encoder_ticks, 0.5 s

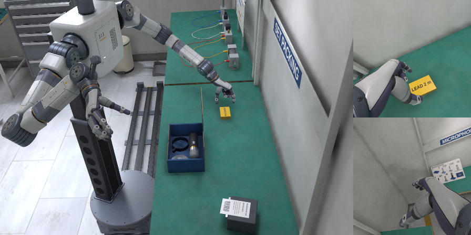R joints -7 65 31 138 22 -93 122, 469 -486 1382, 86 0 -50, 5 -100 8, 96, tips 15 -12 123, 21 106 124, 4 106 125, -13 107 122, -28 104 102. L joints 16 49 -41 78 31 -29 60, 556 375 881, 12 -29 -95, -93 -38 0, 52, tips 15 -1 125, 15 -92 125, 6 -44 74, -10 -40 66, -22 -39 59. Torso joints 916. Base. Camera 1020 -1176 2064, -35 70 -62, 92 40 -7
1971,2790,2402,3620,2304,990,3435,96,15,-12,123,21,106,124,4,106,125,-13,107,122,-28,104,102,2232,2606,1583,2936,2401,1713,2732,52,15,-1,125,15,-92,125,6,-44,74,-10,-40,66,-22,-39,59,916,0,0,2048

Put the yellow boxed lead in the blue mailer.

1971,2790,2401,3620,2304,989,3436,96,15,-12,123,21,106,124,4,106,125,-13,107,122,-28,104,102,2251,2515,1561,2789,2381,1792,2695,48,15,-4,124,15,-90,125,6,-44,75,-10,-40,66,-21,-39,60,916,0,0,2048
